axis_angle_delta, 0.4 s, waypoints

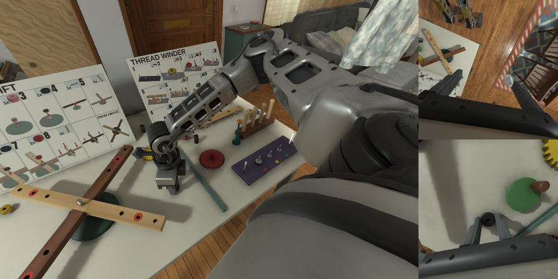R 388 -191 13, 0 0 -100, 70 -71 0, 30. L 340 406 546, 0 0 -100, 0 100 0, 110. Base. Head -45 44. Camera 98 -58 500, 51 -51 -69, -71 -71 0

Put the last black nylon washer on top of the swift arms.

right position: 0.0 0.0 1.5; rotation: -0.01 1.00 -0.01 0.4; gripper: 0.0
left position: 0.0 0.0 0.0
base: 0.0 0.0 0.0
head: 0.2 0.0
